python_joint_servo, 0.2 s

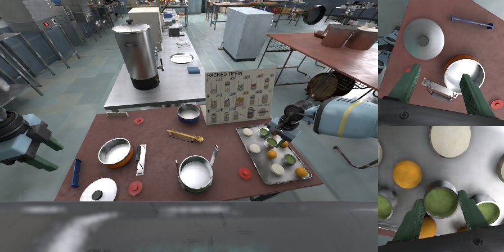R joints 106 56 -119 82 -85 63 -102, 498 -425 52, 0 0 -100, 80 61 0, 51. L joints 126 89 -102 131 96 -96 -25, 310 400 246, 1 0 -100, 92 38 1, 60. Torso joints 487. Base. Head 0 49. Camera 132 0 587, 66 0 -75, 0 -100 0
right.servo_j([1.858, 0.976, -2.081, 1.438, -1.483, 1.093, -1.787])
right.gripper.move(0.051)
left.servo_j([2.196, 1.552, -1.776, 2.292, 1.678, -1.684, -0.436])
left.gripper.move(0.060)
torso.move(0.487)
base.move(0.000, 0.000, 0.000)
head.move(0.000, 0.850)

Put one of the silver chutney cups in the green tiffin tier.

right.servo_j([1.929, 0.989, -2.058, 1.500, -1.481, 1.176, -1.712])
right.gripper.move(0.041)
left.servo_j([2.194, 1.552, -1.777, 2.290, 1.676, -1.683, -0.437])
head.move(0.000, 0.848)
